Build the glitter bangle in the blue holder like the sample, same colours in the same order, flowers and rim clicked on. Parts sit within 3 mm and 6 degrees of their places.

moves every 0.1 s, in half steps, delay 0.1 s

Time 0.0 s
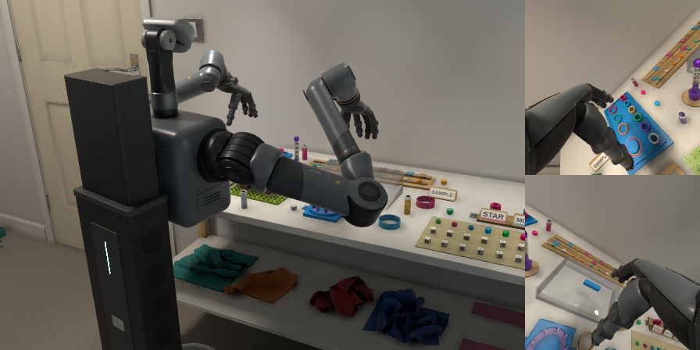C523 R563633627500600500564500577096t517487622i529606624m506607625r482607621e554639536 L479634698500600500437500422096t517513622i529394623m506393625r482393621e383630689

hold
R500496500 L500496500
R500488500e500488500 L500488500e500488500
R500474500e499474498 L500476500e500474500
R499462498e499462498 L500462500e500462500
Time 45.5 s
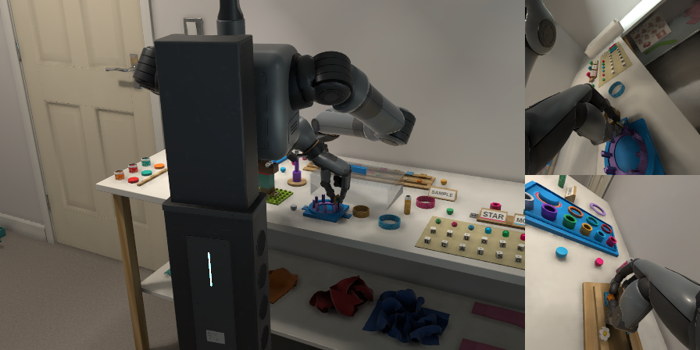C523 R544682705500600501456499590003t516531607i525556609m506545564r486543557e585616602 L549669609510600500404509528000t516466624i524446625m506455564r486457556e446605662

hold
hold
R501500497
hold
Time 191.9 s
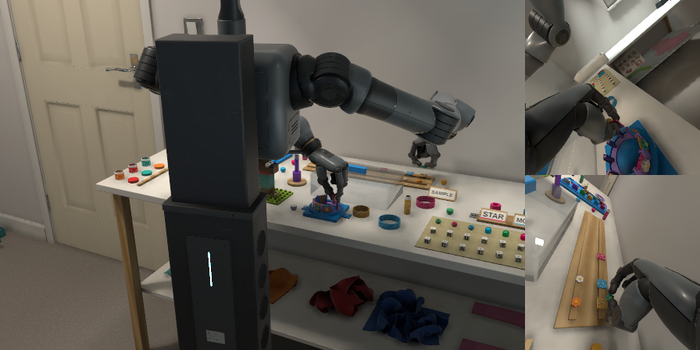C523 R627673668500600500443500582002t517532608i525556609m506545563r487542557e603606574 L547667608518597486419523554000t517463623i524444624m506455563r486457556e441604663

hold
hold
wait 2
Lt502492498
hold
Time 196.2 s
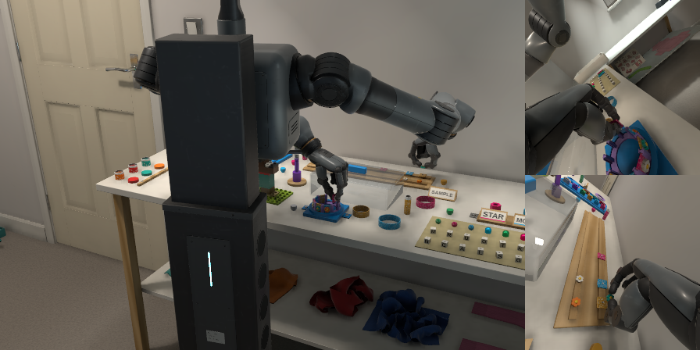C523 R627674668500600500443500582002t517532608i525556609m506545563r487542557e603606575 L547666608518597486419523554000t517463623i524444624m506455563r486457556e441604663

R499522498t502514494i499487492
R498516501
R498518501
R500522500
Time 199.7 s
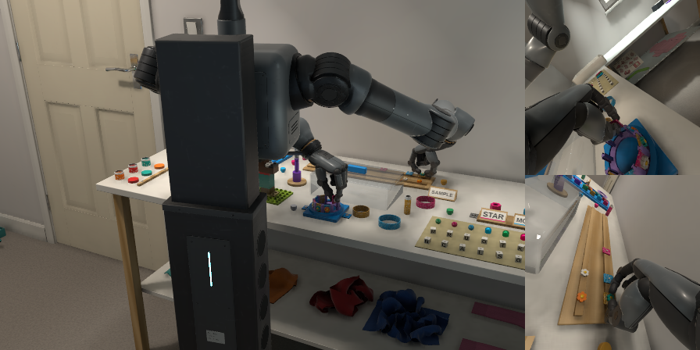C523 R627680668500600500442500581004t517531608i525557610m506545563r487542557e601608576 L547668608518597485421524556000t517463623i524444624m506455563r486457556e442602664

R502496506500474500500t501494500i501508500m500499506r500499505
R501498504500474500500t501497500m500500506r500499505 L500502500
R501504502500484500500m500500506r500499506
R501510502i500501499m500500506r500499505
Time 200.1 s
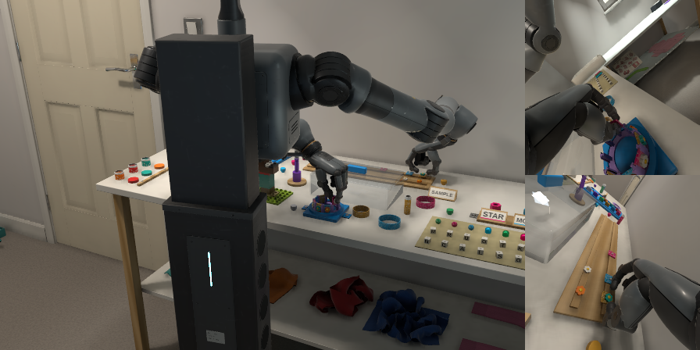C523 R627679669500600500428500569012t517526608i526565610m506544569r487541562e600608584 L547669608518597485421523557000t517463623i524444624m506455563r486457556e443602664

R500508500
Rr500500502
Rm500500501r500500501
Rr500500501
hold
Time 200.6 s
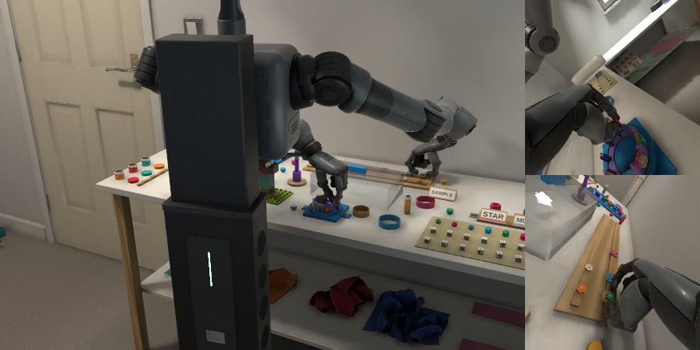C523 R627681669500600500428500569012t517526608i526566609m506544575r487540567e599608586 L547669608518597485421523557000t517463623i524444624m506455563r486457556e443602664

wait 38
L500512500
L497524499501500497500
L497524497499510498500
L495518497500522500500
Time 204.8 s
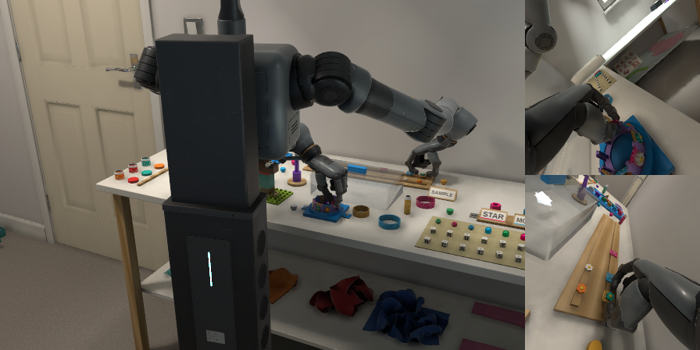C523 R627681669500600500428500569012t517526608i526566609m506544575r487540567e599608586 L547672608518597485422524558000t517463623i524444624m506455563r486457556e442604663

L494510500500528500500e556426515
L493504498500530500500e539458504
L492498496500532500500t503492498
L489498493500536500500i499509497
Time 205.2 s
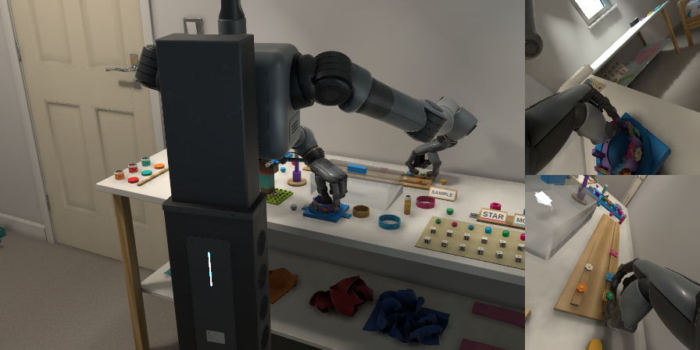C523 R627681668500600500428500569012t517526608i526566609m506544575r487540567e599608586 L546674607515597482436524573000t517463623i524444624m506455563r486457556e452592666

L490498495500536500500
L492498496501534502500
L492498496501534502500
L491500499500534500500e523512488
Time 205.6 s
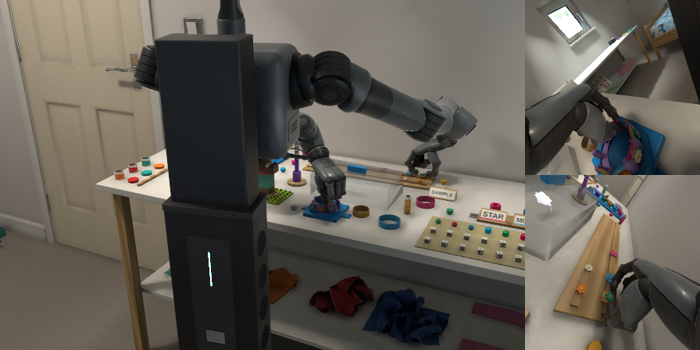C523 R627681669500600500428500569012t517526608i526566609m506544575r487540567e599608586 L544674606510597479457524587000t517463623i524444624m506455563r486457556e453599663

L491500499498532501500
L492498501500530500500t502491497i499508497
L496498499500518500500
hold
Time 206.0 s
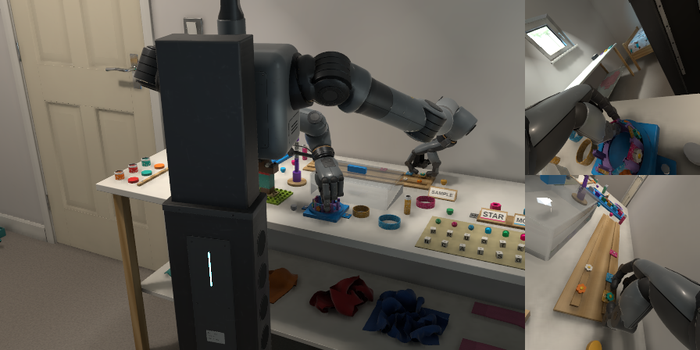C523 R627681669500600500428500569012t517526608i526566609m506544575r487540567e599608586 L542674606505597476478524595000t517463623i524444624m506455563r486457556e457601660

hold
hold
hold
hold
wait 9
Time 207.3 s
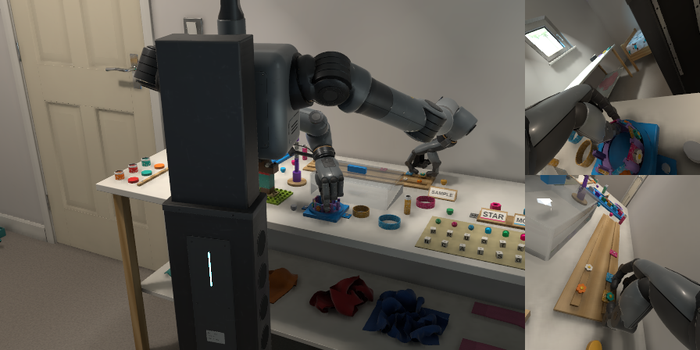C523 R627681669500600500428500569012t517526608i526566609m506544575r487540567e599608586 L542674606505597476478524595000t517463623i524444624m506455563r486457556e458601660

hold
hold
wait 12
Rt500505499i500495500 Lt501496499i499504499
R502500499 Lt500501500i500501500
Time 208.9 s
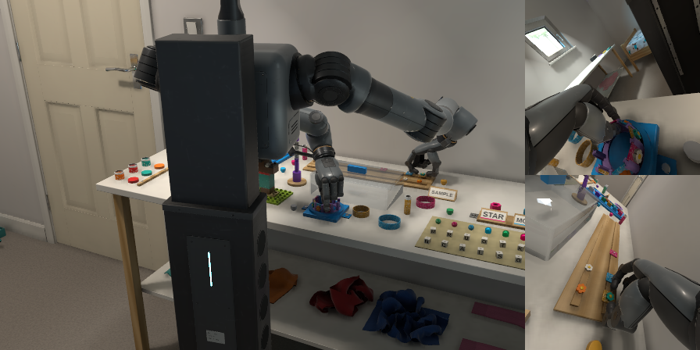C523 R627681669500600500428500569012t517526608i526566609m506544575r487540567e599608586 L542674606505597476478524595000t517463623i524444624m506455563r486457556e458601660

Ri500495500 Li500499500
Rt500502500i500495500 L500496500t500501500i500498500
Rt500498499i500499499 L500476500t500502500i500498500
Rt501501499i500497498m500500498r500500498 L500454500500498500500t500502500i500497500
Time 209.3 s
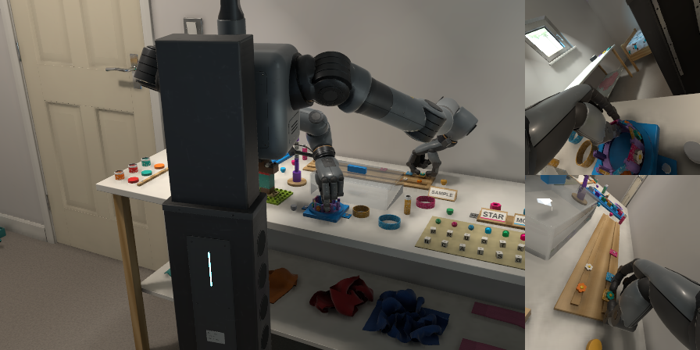C523 R627681669500600500428500569006t517529608i525561609m506544575r487540567e599608586 L542673606505597476478524595000t517465623i524442625m506455563r486457556e458601660

Rt501502498m500500497r500500497 L501440502499486496500t500506500i500495500m500501504r500501504e474466523
R497496499t501504499i500497499m500500497 L502436506498472492500i500495500m500500506r500502506e457460529
R496474499501502502500t500504499m500500497r500500497 L502436508496466489500m500499507r500502507e452458528
R493452498498504507500i500496499m500500497r500500497 L505436509496466489500i500498500m500500506r500501505e451460524
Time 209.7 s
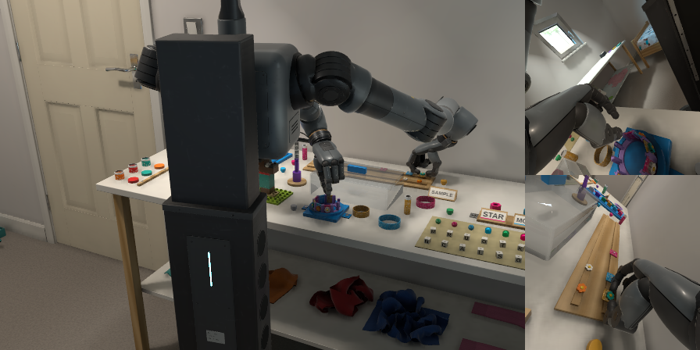C523 R627680668499600500428500569007t517529607i525561609m506544572r487540564e599608586 L543660607512597477466526590007t517471623i525437625m506456568r487459561e453594665

R480442496495510516500m500500497r500500497 L510438511496466489500m500501505r500500504e458458520
R465440495494516525500t501504499m500500497r500500497 L516440518496464489500m500501504
R456442495492520528500 L520444523496464489500r500500502
R454446494491520530500m500500497r500501498 L521448525498466488500
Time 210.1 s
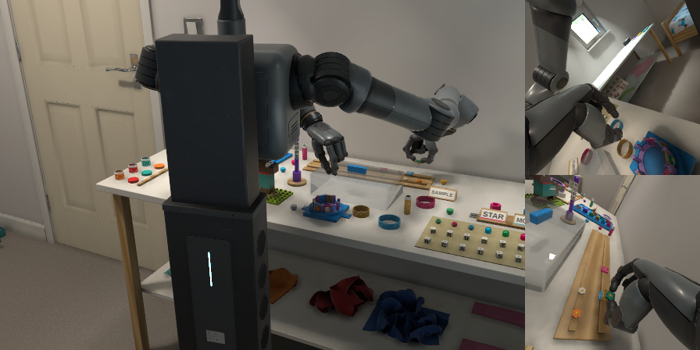C523 R621667668486599497435493576006t517529608i525560609m506544568r487540560e602605580 L546646610526594480446532578009t517471623i525436625m506456574r487459566e444584669

R451454493490518528500e509490470 L523452526498468488500e489434506
R454456494492518528500 L523456524496470489500e478484503
R454458494492518528500 L525456524494470489500e461558498
R449456493492518528500 L529458531496468489500
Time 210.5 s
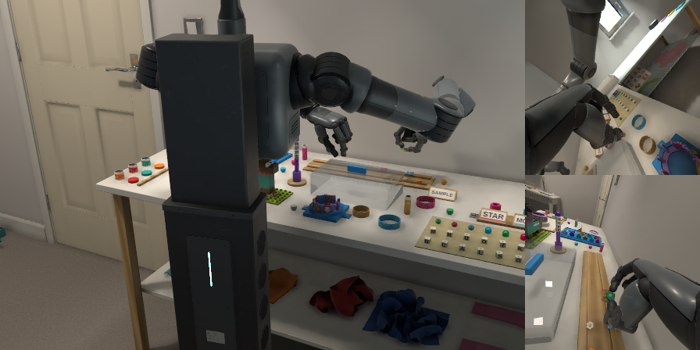C523 R610657667465593495449486585006t517529608i525560609m506544565r487541559e604604573 L551635616538591485432538563009t517471623i525436625m506456575r487460567e440574671

R445454493493520530500 L531458538496464489500
R445454493493520530500 L532458540496462489500
R446454490491520530500 L533462542498464486500
R444454491492520532500 L534464546498464486500
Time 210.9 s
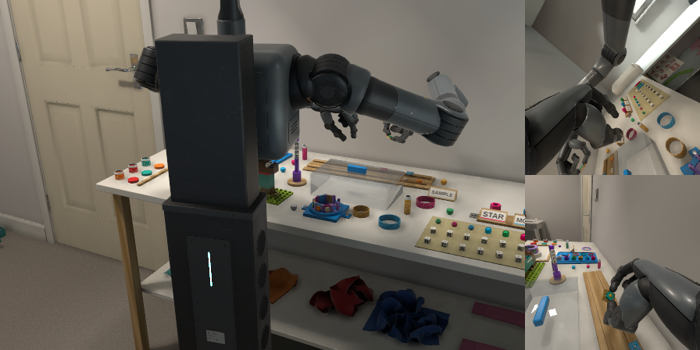C523 R597646666445583496466482592006t517529608i525560609m506544565r487541559e605603564 L558626624548587494422546542009t517471623i525436625m506456575r487460567e433595667

R444456491491520530500 L530466547498464488500
R442456491491520530500e501486460 L527468550498462488500
R444456491493520530500e501484460 L523470551496464489500
R444456489493520530500e499486458 L522472554496464489500
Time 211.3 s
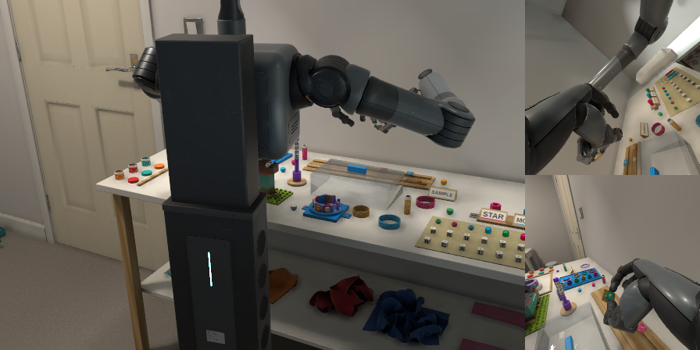C523 R584636664427569502486483597006t517529608i525560609m506544565r487541559e605601555 L565618635556583506418554519009t517471623i525436625m506456575r487460567e434611660

R450458489492518528500e498486463 L514476556498464488500
R456462489494516525500e498486467 L507478559498464486500
R470474491495510518500 L497484560498464486500
R486488496 L488490561498464488500
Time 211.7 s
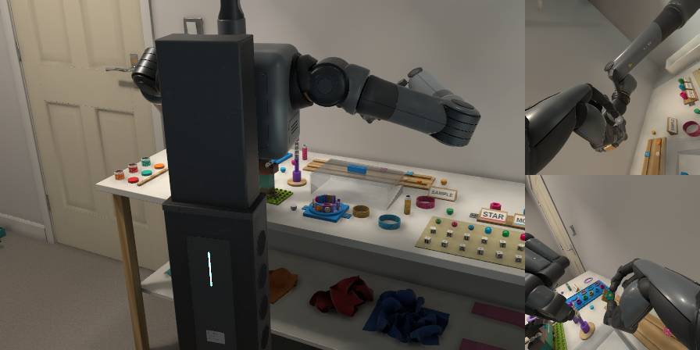C523 R573627662416554509502486599006t517529608i525560609m506544565r487541559e605597547 L567613648560578519421561496009t517471623i525436625m506456575r487460567e437621652

L486498555499468490500
L490508547497472490500
L494512532498480494500
hold
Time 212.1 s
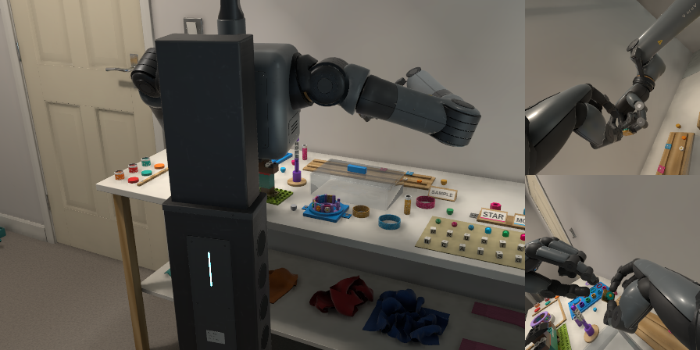C523 R573626662415552509502487599006t517529608i525560609m506544565r487541559e605597546 L564613660559574531429566477009t517471623i525436625m506456575r487460567e437630643

L498500501502498499500
hold
L500500500
hold
hold
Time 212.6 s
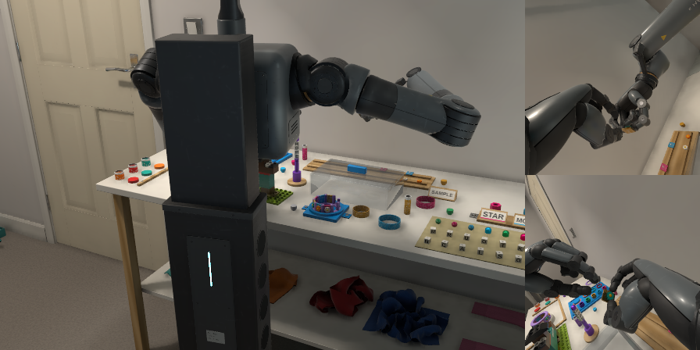C523 R573626662415552509502487599006t517529608i525560609m506544565r487541559e605597546 L564614661559574533430567476009t517471623i525436625m506456575r487460567e437632641

L502502499
L511516501497500499500
L521530501494502500500
L525534505496502499500
L521530508
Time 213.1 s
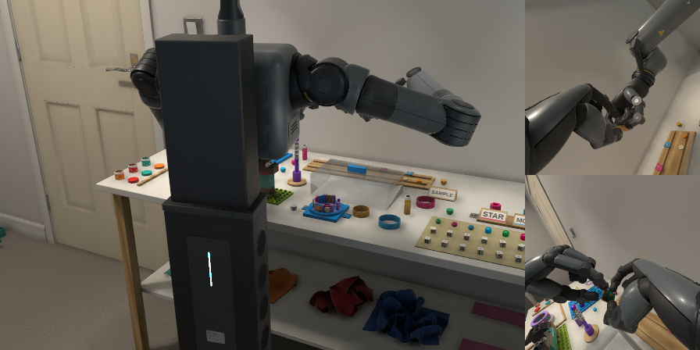C523 R573626662415552509502487599006t517529608i525560609m506544565r487541559e605597546 L567618661560574530430567475009t517471623i525436625m506456575r487460567e439633640

L512518504
L503506501
hold
L498500501
hold
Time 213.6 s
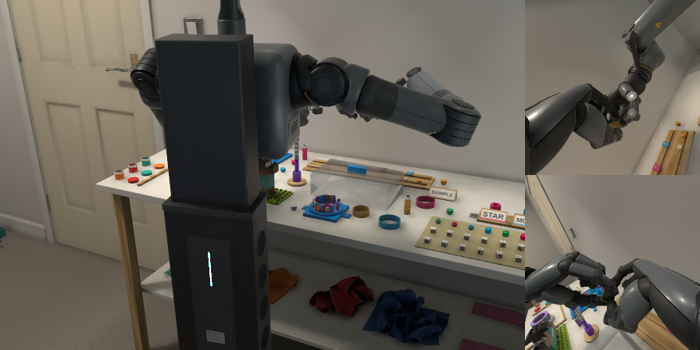C523 R573626662415552509502487599006t517529608i525560609m506544565r487541559e605597546 L569621662560574530430567475009t517471623i525436625m506456575r487460567e440633638

hold
Lt500498500i500502500
Lt500496500i499504500
Lt500496500
L500502500t500496500i500504500
Lt500496500i500505500
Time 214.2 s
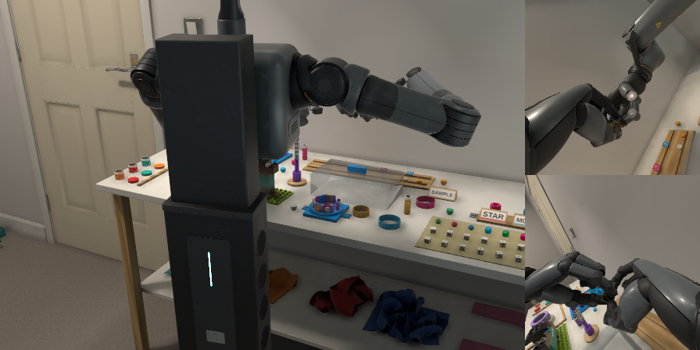C523 R573626662415552509502487599006t517529608i525560609m506544565r487541559e605597546 L569621662560574530430567475003t517468623i525439625m506456575r487460567e440633638

L500500500t500496500
Lt500496500i500505500
Lt500499500i500502500
Lt501496499i500505498m500500499r500500499
Lt501492497i499509496m500500497r500500497
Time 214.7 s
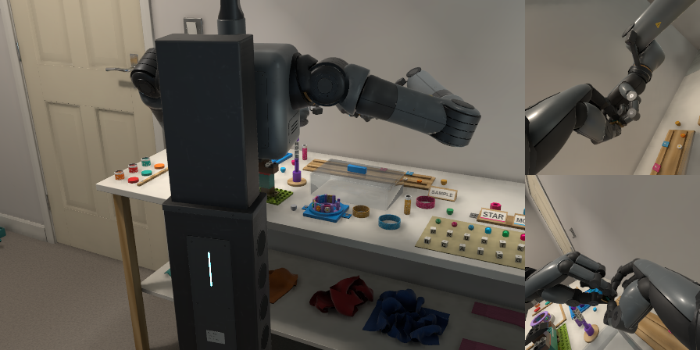C523 R573626662415552509502487599006t517529608i525560609m506544565r487541559e605597546 L569622662560574530430567475000t517465624i524443626m506456575r487460567e440634638

Lt501490497i499510496
Lt501489496i499510496m500500497r500500497
Lt502490497m500500497r500500497
Lm500500497r500500497
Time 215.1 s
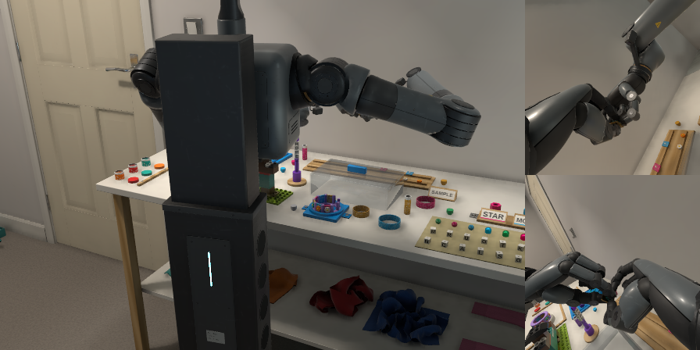C523 R573626662415552509502487599006t517529608i525560609m506544565r487541559e605597546 L569622662560574530430567475000t516464623i524444625m506456572r487460564e440634638

Li499510496m500500497r500500497
Lm500500497r500500497
Lm500500497
Rt501503499r500501499 Lm500500497r500499498
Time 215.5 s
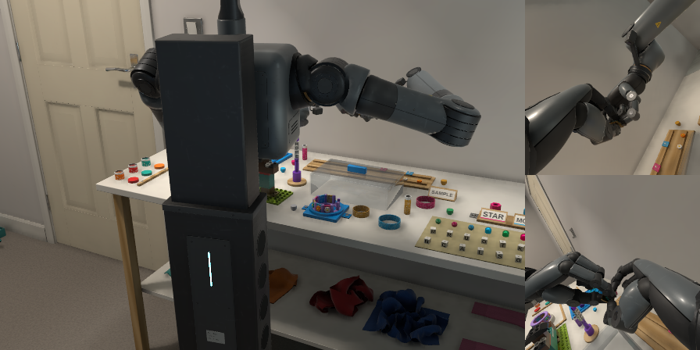C523 R573626662415552509502487599006t517529608i525560609m506544565r487541559e605597546 L569622662560574530430567475000t516464623i524444625m506456568r487460560e440634638

Rt500501500i500499500r500501500 Lm500500497r500499498
Rt500499500i500501500r500499500 Lm500499498
Rt500498500i500502500r500499501 Lm500499498r500499499
Rt500497500i500503500 Lr500499499
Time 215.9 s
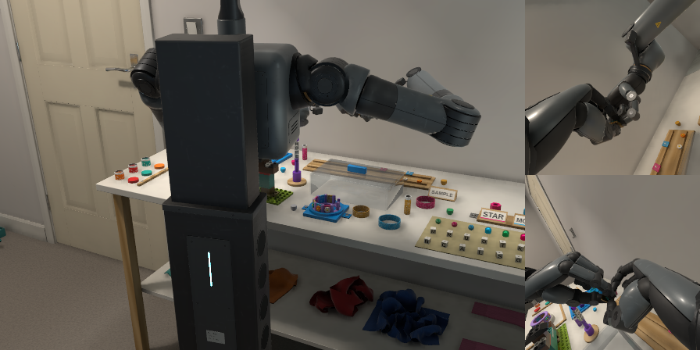C523 R573626662415552509502487599007t517529608i525561610m506544565r487542558e605597546 L569622662560574530430567475000t516464623i524444625m506456564r487459557e440634638

Ri500504500m500500501r500500501 Lr500499499
Rt500500499m500500505r500499504
Rt500501500m500500506r500499506
R503500501m500500506 L496500499t503490497
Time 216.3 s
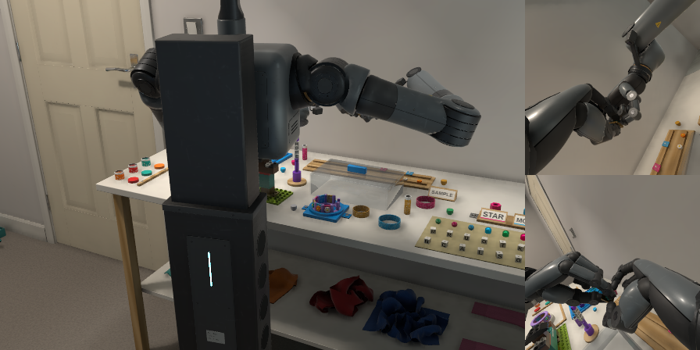C523 R573626662415552509502487599011t517527608i526565609m506544567r487541560e605597546 L569622662560574530430567475000t516464623i524444625m506455563r486457556e440634638

R521498501501500497500m500500505r500500504 L478500490499504503500
R542500501503498495500 L462504479498510507500
R551512500503492484500 L459518459497518511500
R554526497504488473500m500500501 L465532444499524517500e455474536
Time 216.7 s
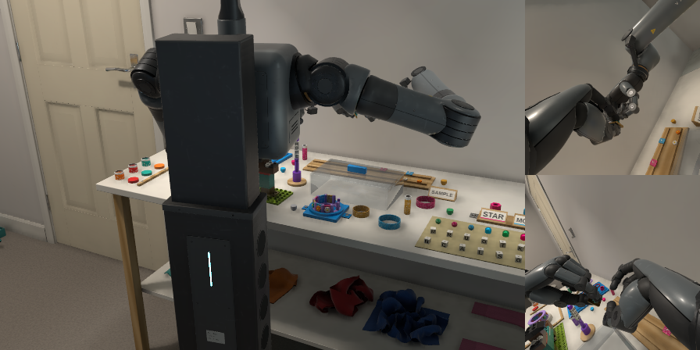C523 R578626662416554509502486599010t517528608i526565609m506544574r487540566e605598547 L565622660559576528428565477000t516464623i524444625m506455563r486457556e436633640

R551536496505486469500 L471540438498528520500
R549542496505484469500 L477542436496530520500
R549542495505484469500 L478544433496530520500
R547544495506486468500e504496518 L478546433499530521500
